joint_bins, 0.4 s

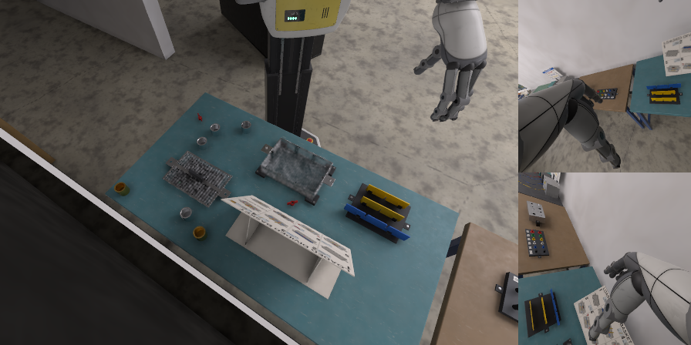R joints 112 24 -67 62 -106 90 -119, 662 129 1456, 0 0 -100, 100 0 0, 104, tips 9 -10 133, 25 112 135, 7 113 135, -11 113 131. L joints -6 84 54 124 93 -101 29, 411 538 1438, 0 0 -100, -100 0 0, 74, tips 9 10 133, 17 -112 134, 7 -47 80, -10 -43 71. Torso joints 923. Base. Camera 1017 -243 1843, -49 3 -87, 11 99 -3

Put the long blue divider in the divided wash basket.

129 128 128 127 128 128 127 255 128 128 128 128 128 128 128 128 128 128 128 128 146 118 95 117 119 144 123 181 128 128 128 128 128 128 128 128 128 128 128 128 126 128 128 128
